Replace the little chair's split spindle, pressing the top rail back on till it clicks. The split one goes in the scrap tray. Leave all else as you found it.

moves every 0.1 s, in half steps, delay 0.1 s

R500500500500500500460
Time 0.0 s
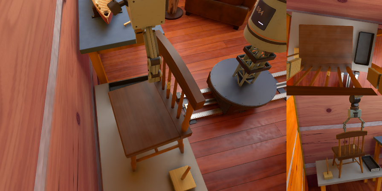C555 R497605361500600500478500598176e572444410

R500498500500504500460
R499496497500510500460
R498490495500520500460
R498486490500528500460
R498482490500532500460
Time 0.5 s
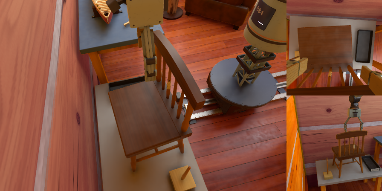C555 R496603360500600500492500600134e572443410

R496482489500534500460
R496482489500536500460
R498482490500536500460
R498482490500536500460
R496482489500536500473
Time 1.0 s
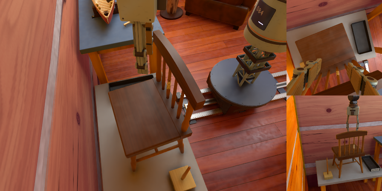C555 R495598357500600500526500597062e574442410

R497482488500536500500
R498482488500536500500
R496480489500536500500
R496480489500536500500
R496482489500534500500
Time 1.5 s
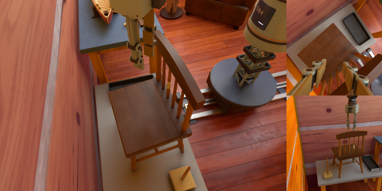C555 R494593354500600500557500582050e575442409

R498482490500534500500
R495482491498536499500
R496482489498536499500
R496482489500536500500
R498482490500536500500
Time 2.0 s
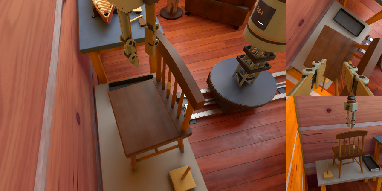C555 R493588351500600500581500559050e576441409

R496482489500536500500
R496482489500534500500
R498486490500528500500
R498490495500520500500
R499494497500512500500
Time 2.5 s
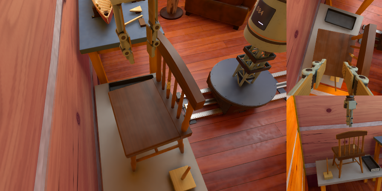C555 R493583349500600500594500534050e576441408

hold
hold
hold
hold
B495500500
B483500500
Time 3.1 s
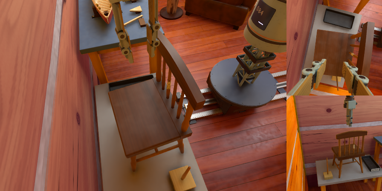C555 R493583349500600500595500532050e577441408

B468500500
B456500500
B451500500
B454500500
B462500500
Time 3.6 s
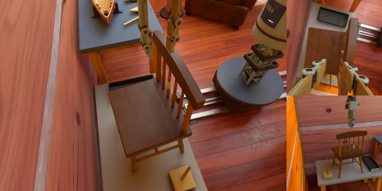C555 R512583353501600500595499532050e598441413

B476500500
R498502499
hold
hold
hold
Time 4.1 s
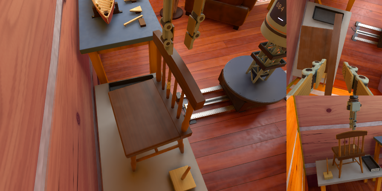C555 R520583355500600500595500532050e604441414

hold
hold
R498512499
R494526499
R494546499
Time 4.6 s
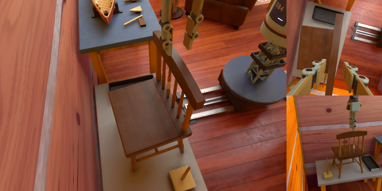C555 R520585355500600500595500532050e603442413

R496556500
R498562499
R500560500499500502500
R502548501
R502534501
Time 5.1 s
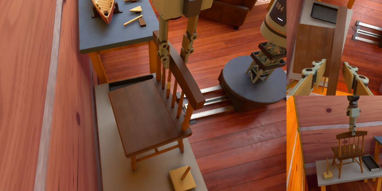C555 R519600355501600500595499532050e598449410

R500516500
hold
hold
R500500500500500500460
R500500500500500500460
